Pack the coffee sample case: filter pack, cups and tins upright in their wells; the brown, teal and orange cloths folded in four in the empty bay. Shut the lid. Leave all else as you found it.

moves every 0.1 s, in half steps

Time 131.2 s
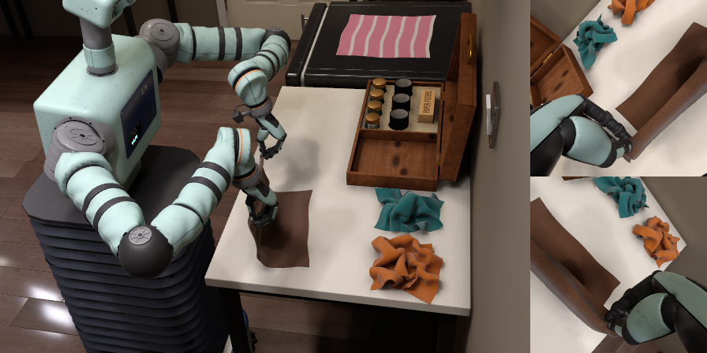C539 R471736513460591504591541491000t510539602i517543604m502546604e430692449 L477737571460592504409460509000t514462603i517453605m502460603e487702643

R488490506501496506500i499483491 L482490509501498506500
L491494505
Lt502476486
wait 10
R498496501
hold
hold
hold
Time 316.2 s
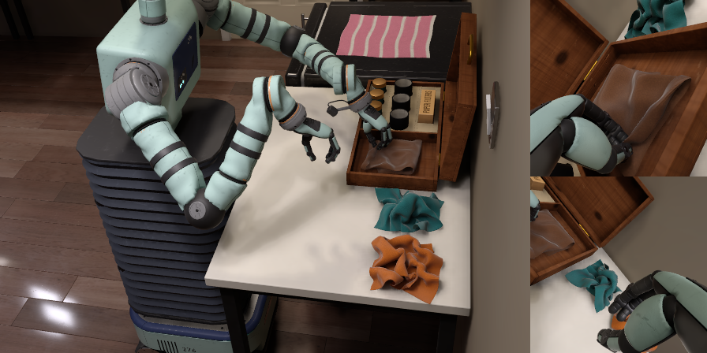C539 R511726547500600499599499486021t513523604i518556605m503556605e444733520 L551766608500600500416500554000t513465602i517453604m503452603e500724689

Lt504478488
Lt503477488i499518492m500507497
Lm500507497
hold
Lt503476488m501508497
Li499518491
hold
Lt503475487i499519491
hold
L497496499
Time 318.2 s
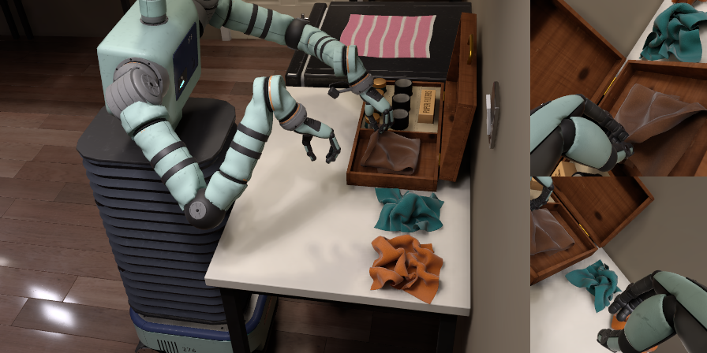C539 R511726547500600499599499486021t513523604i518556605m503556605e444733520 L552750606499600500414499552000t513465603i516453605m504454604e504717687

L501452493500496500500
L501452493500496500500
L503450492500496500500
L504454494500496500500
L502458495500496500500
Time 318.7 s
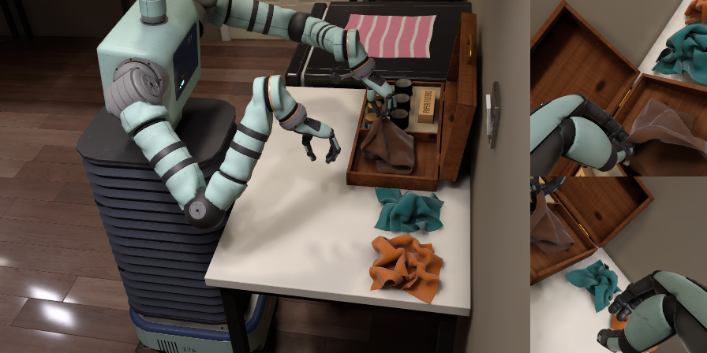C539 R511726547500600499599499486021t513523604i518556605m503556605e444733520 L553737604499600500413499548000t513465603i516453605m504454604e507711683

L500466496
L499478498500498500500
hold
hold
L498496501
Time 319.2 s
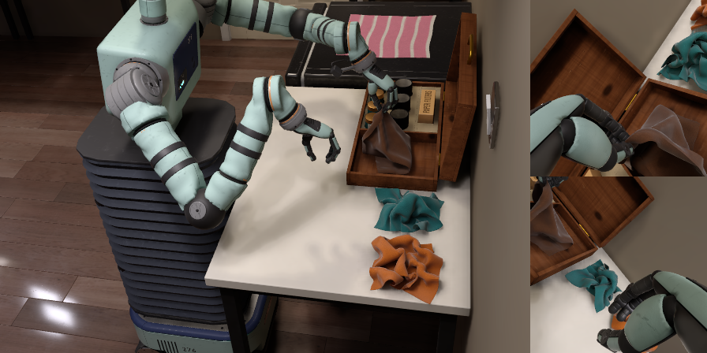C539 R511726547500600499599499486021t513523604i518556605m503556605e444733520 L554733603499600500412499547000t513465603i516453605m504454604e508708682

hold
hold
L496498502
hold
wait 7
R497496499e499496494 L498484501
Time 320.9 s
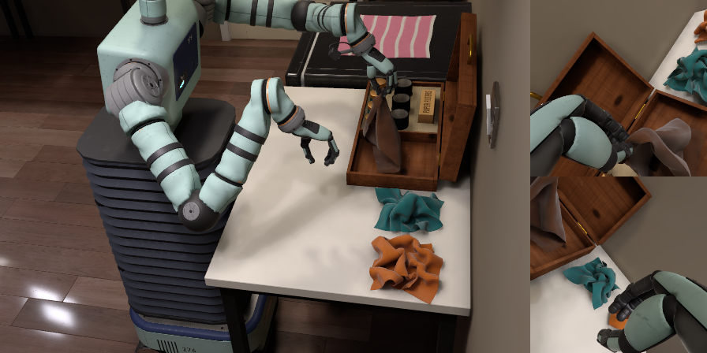C539 R510725545501600499599499486021t513523604i518556605m503556605e442730515 L553718602499600500412499547000t513465603i516453605m504454604e510701680

R495498491 L495430496
R495498489 L495430496
R495496489 L495428496
R495496489 L494428496
R495496489 L492430497
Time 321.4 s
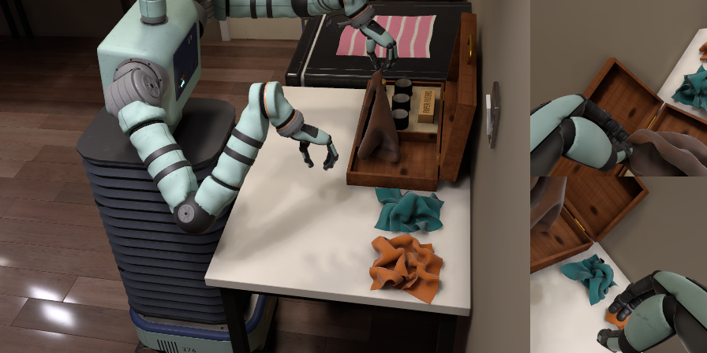C539 R509726541501600500599499486021t513523604i518556605m503556605e440731514 L552699600499600500412499547000t513465603i516453605m504454604e512689676

R494496488 L490430498
R491496487 L486432498
R491496487 L482432500
R493496486500500500500 L480432501
R493496486e495506503 L478432500
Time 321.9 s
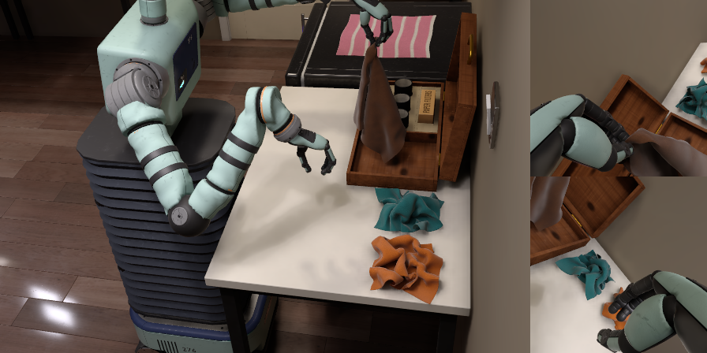C539 R507725537500600500599500486021t513523604i518556605m503556605e437731513 L548681599499600500412499547000t513465603i516453605m504454604e511676673

R492496484 L476434501
R492498484 L475436499
R491498482 L462446497499502498500
R490496480 L449460492499504498500
R490496480 L438476489500506500500
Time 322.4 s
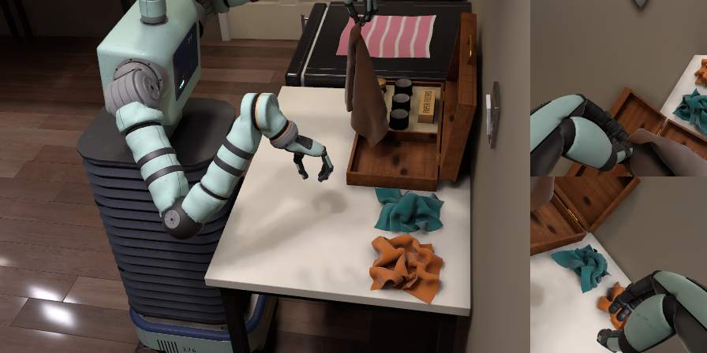C539 R505726532500600500599500487021t513523604i518556605m503556605e433732512 L539668597500600500412500548000t513465603i516453605m504454604e509664671

R491496482 L434488489501508502500
R491496482e494506501 L435494488501508502500
R492496484e495506503 L441494490500506500500
R494496488e496502502 L453494492498506501500
R495496494 L469496496
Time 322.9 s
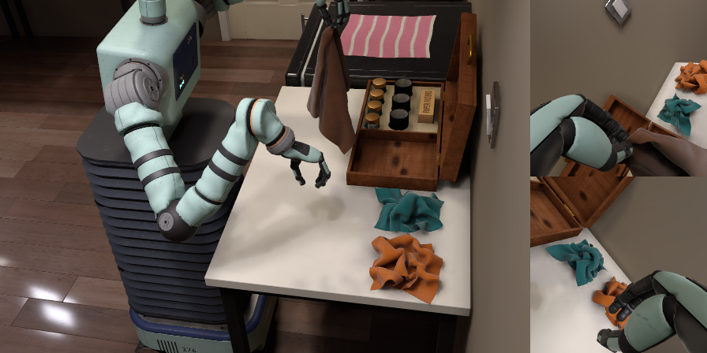C539 R503725526500600500599500486021t513523604i518556605m503556605e430732511 L523667594500600500416500554000t513465603i516453605m504454604e508659671

L484498499
R498496501 L495496503
hold
hold
hold
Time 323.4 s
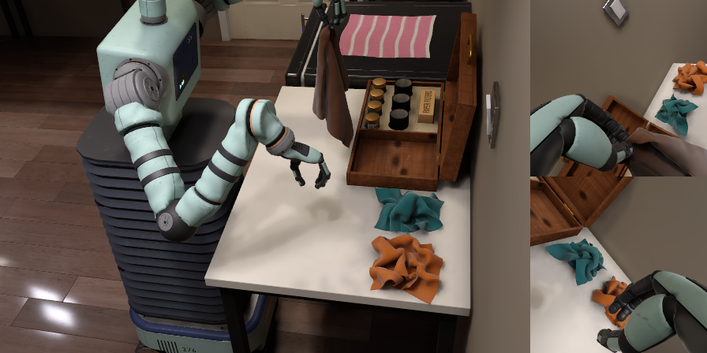C539 R503726526500600500599500486021t513523604i518556605m503556605e430732511 L522666593500600500416500554000t513465603i516453605m504454604e508659671

hold
L497498504
hold
hold
L497496504
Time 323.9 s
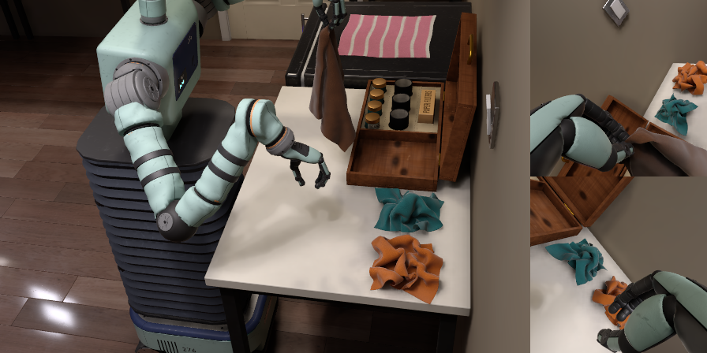C539 R503726526500600500599500486021t513523604i518556605m503556605e430732511 L522667593500600500416500554000t513465603i516453605m504454604e508659671

hold
hold
hold
B500499500
B498493500
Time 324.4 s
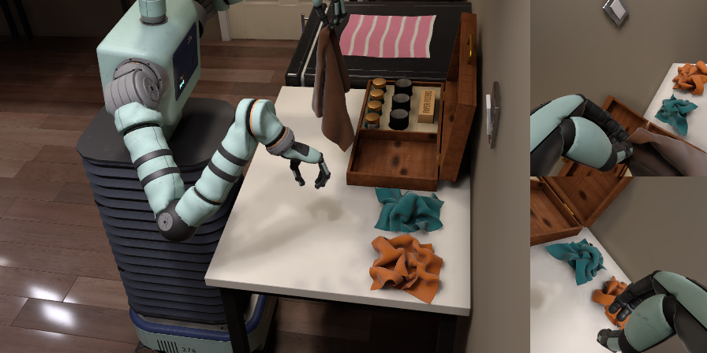C539 R503725526500600500599500486021t513523604i518556605m503556605e430732511 L521666594500600500416500554000t513465603i516453605m504454604e508659671

B494481500
B489469501
B486459501
B483451501
B481445501
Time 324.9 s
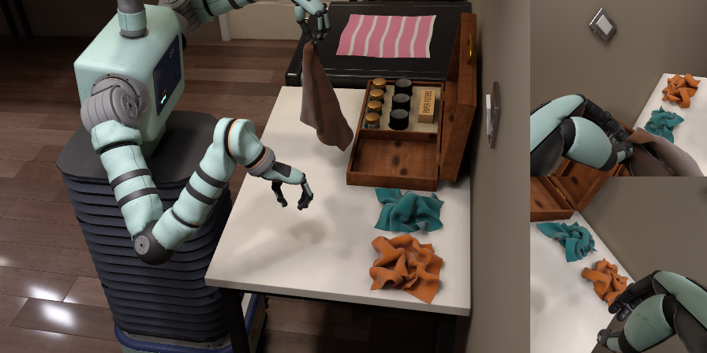C539 R491725507500600500599500487021t513523604i518556605m503556605e420732495 L509666574500600500416500554000t513465603i516453605m504454604e497658655

B481442501
B481443502
B481445502
B483451501
R498496505500500500500 B487459500
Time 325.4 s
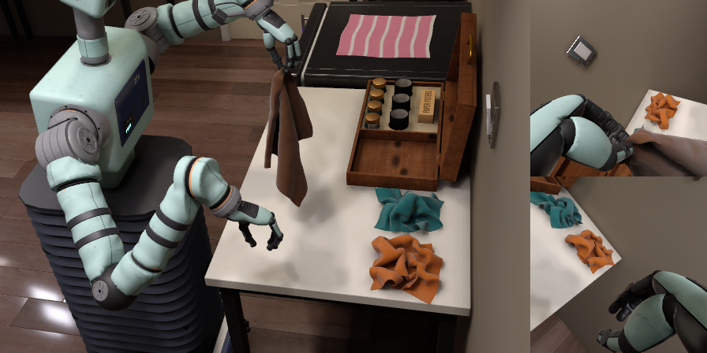C539 R475726480501600500599499487021t513523604i518556605m503556605e404732467 L493666547500600500416500554000t513465603i516453605m504454604e480659628

L501498511 B490469500
B493481501
B497492500
hold
hold
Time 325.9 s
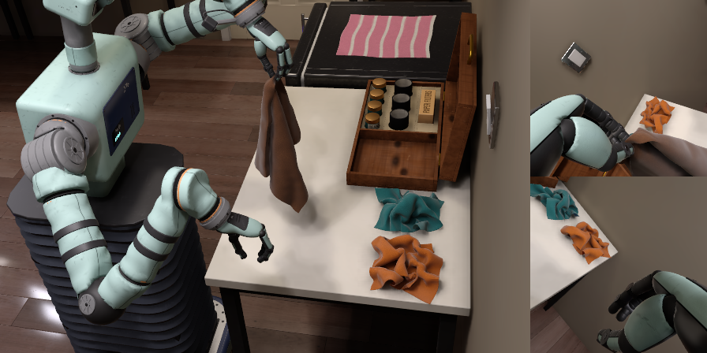C539 R472726475500600500599500487021t513523604i518556605m503556605e399732459 L490667543500600500416500554000t513465603i516453605m504454604e476659620

hold
hold
hold
R496496502
hold
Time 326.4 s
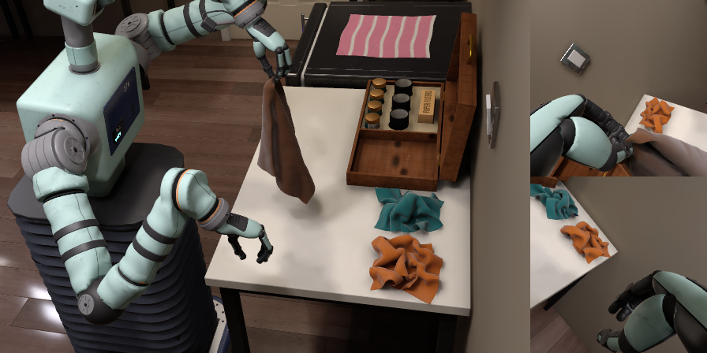C539 R472726474500600500599500487021t513523604i518556605m503556605e399733459 L489666542500600500416500554000t513465603i516453605m504454604e475659620

hold
hold
hold
hold
hold
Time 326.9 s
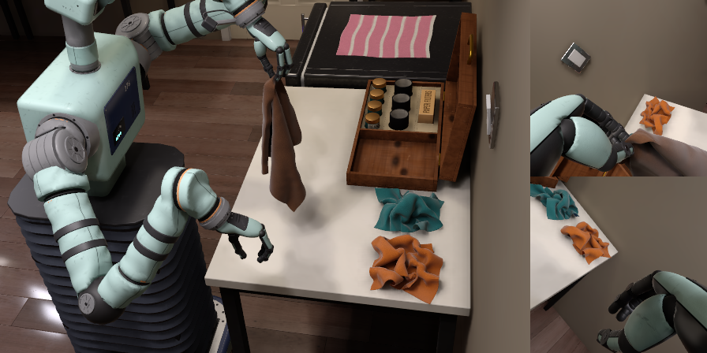C539 R472726474500600500599500487021t513523604i518556605m503556605e399732459 L490667542500600500416500554000t513465603i516453605m504454604e475659620

hold
hold
hold
hold
hold
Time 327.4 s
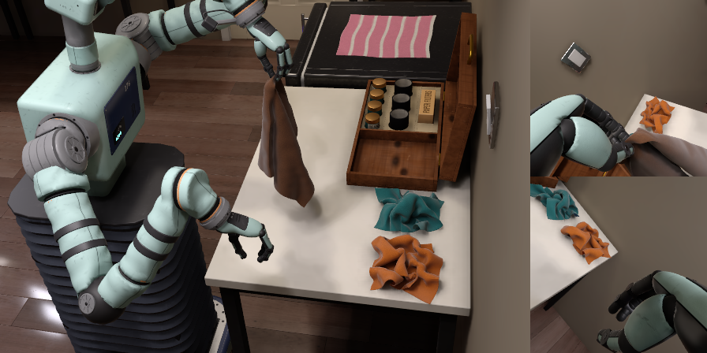C539 R472726474500600500599500487021t513523604i518556605m503556605e399732459 L490667542500600500416500554000t513465603i516453605m504454604e475659620

hold
hold
hold
hold
hold
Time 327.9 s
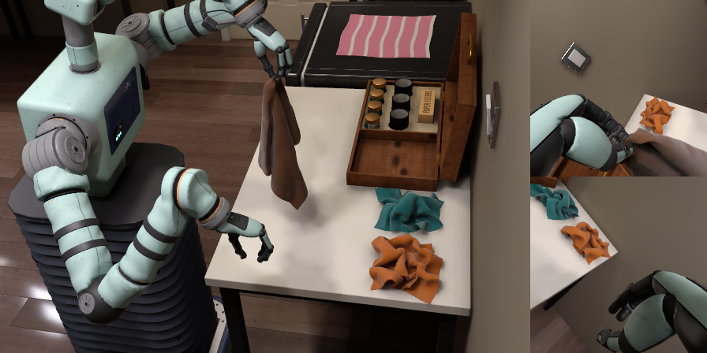C539 R472726474500600500599500487021t513523604i518556605m503556605e399732459 L490667542500600500416500554000t513465603i516453605m504454604e475659620

hold
hold
hold
hold
hold
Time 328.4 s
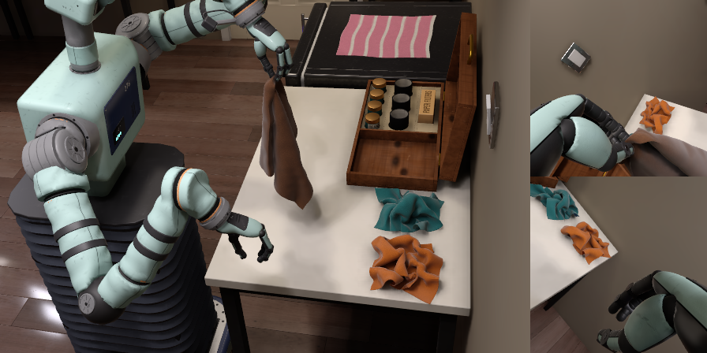C539 R472726474500600500599500487021t513523604i518556605m503556605e399732459 L490667542500600500416500554000t513465603i516453605m504454604e475659620

hold
hold
hold
hold
hold
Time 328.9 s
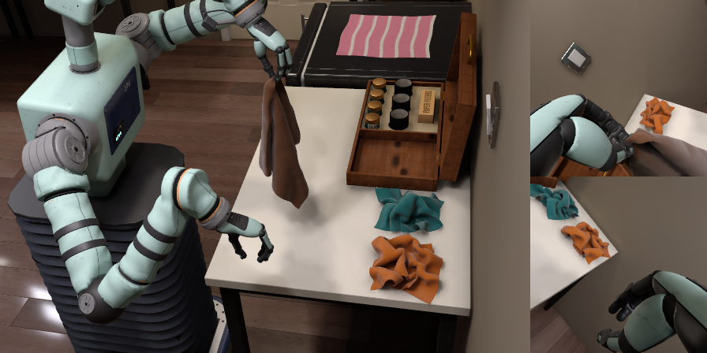C539 R472726474500600500599500487021t513523604i518556605m503556605e399732459 L490667542500600500416500554000t513465603i516453605m504454604e475659620

hold
hold
hold
R499496503 L495504494500502500500
R502496504 L493512481500504500500
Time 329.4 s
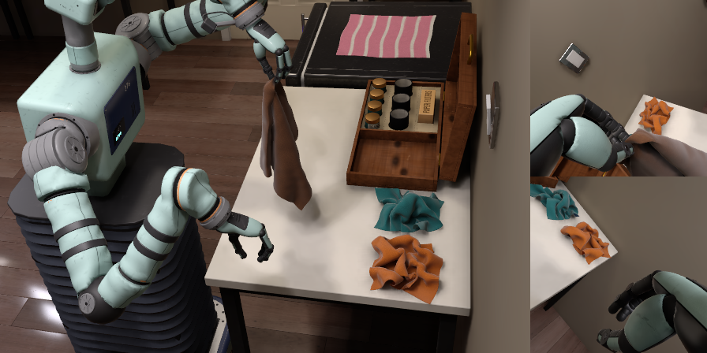C539 R472726475500600500599500487021t513523604i518556605m503556605e399732459 L489668541500600500416500555000t513465603i516453605m504454604e475659619

R505498504 L490522467500506500500
R505498504 L487530457500506500500
R505498506500502500500 L487534453499508498500
R506496508 L486538455499508498500
R507496510 L491546478497506499500e505548479
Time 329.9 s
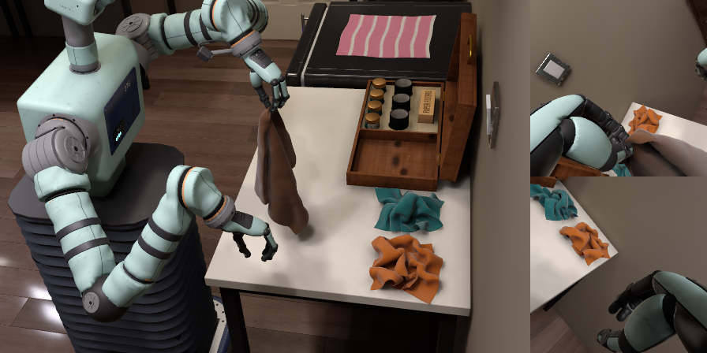C539 R474726475500600500599500486021t513523604i518556605m503556605e401732460 L486678528500600501420500560000t513465603i516453605m504454604e475665610

R505496511 L497554504497504499500
R502496513 L503558523
R500496513 L505554536500502500500
R500496513 L505552540
R502496513 L505552540
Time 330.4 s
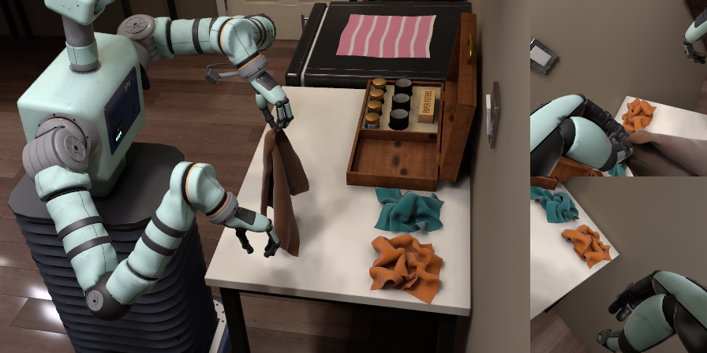C539 R475726478500600500599500486021t513523604i518556605m503556605e402732460 L488694536501600500421501561000t513465603i516453605m504454604e479679617

R501496515 L507552539
R502498517 L508552541e503554537
R501498520 L508552541
R502498521 L508550543501498502500
R503498523e513504512 L508548546
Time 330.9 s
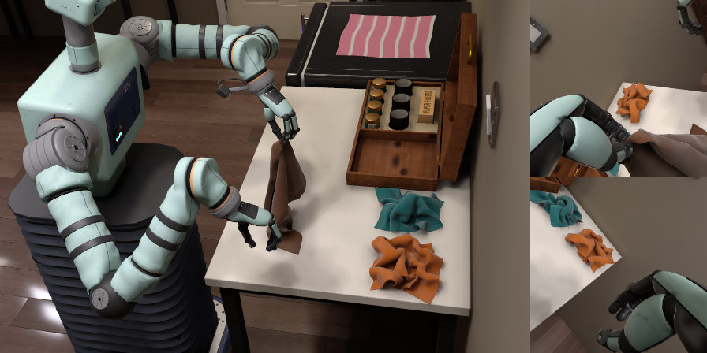C539 R477726483500600500599500486021t513523604i518556605m503556605e404732461 L491709547500600500421500561000t513465603i516453605m504454604e479692629

R503498523e514504513 L507546548500498500500
R503498528e514502511 L508544550500496500500
R504498529e516500510 L509546547
R504500529e516500510 L509546547500498500500
R504500529e517500511 L509546547500496500500
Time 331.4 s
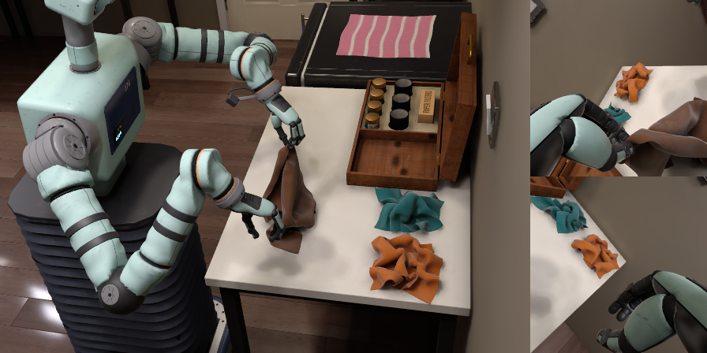C539 R478727489500600500599500486021t513523604i518556605m503556605e408732463 L493722558500600499419500559000t513465603i516453605m504454604e476704642

R505498531e517500511 L509544547
R505498531e517500511 L509544547503496501500
R504500529e518500513 L509546547
R504500529e518502513 L509546547500498500500
R504500529e516500514 L508546546500496500500
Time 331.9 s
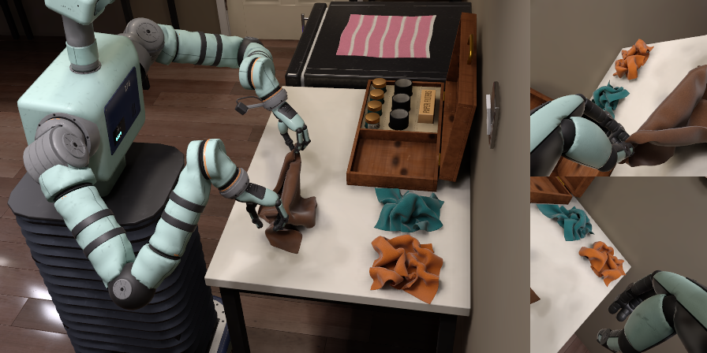C539 R480728498500600500599500486021t513523604i518556605m503556605e412732466 L496737573500600500417500556000t513465603i516453605m504454604e469713655

R504500529e516500514 L509546547
R504498529e516500514 L507544548500496500500
R505500531e519500515 L507544548
R505500536e521502519 L510540551501496497500
R506502538 L511538553501494497500
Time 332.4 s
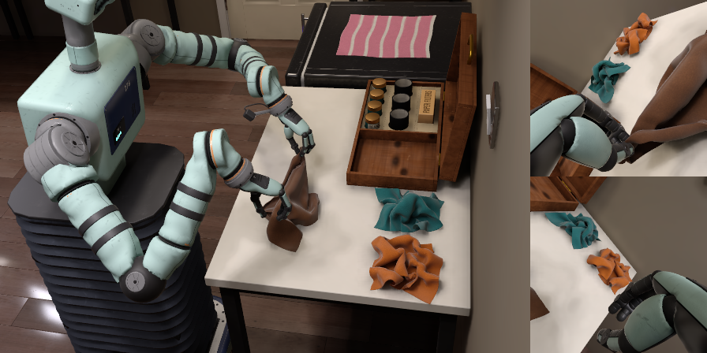C539 R482729507500600500599500486021t513523604i518556605m503556605e417731469 L499749586500600500415500553000t513465603i516453605m504454604e460720668

R507502539 L510534555500494500500
R506502542 L509532556500494500500
R506502542 L509534556500494500500
R507502539 L510534555500494500500
R505502536e516506528 L509528549500494500500
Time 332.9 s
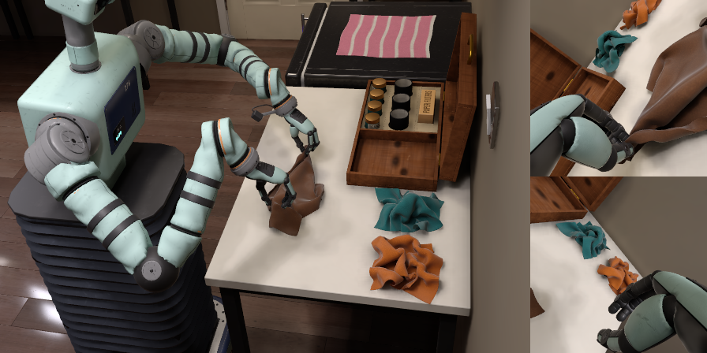C539 R484730517500600500599500486021t513523604i518556605m503556605e423731475 L502759600500600500413500549000t513465603i516453605m504454604e450721679

R505502531 L508524541
R504502525 L506518533502498499500
R502502521 L505514527502498499500
R501502520 L502512521
R500500518 L502510521
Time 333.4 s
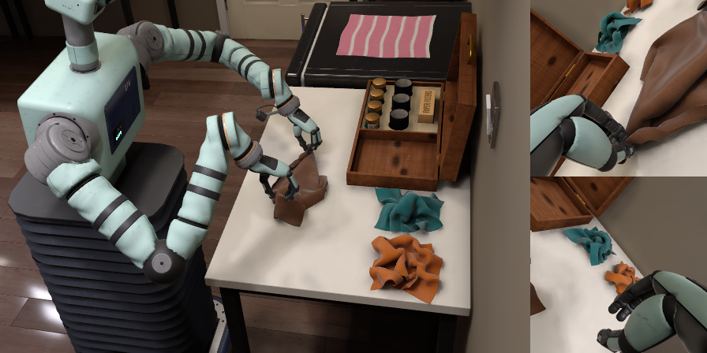C539 R486732525500600500599500486021t513523604i518556605m503556605e426732480 L505765610500600500412500547000t513465603i516453605m504454604e445720684

R499500512 L502506517
R499498507 L501504511
hold
hold
R497498499
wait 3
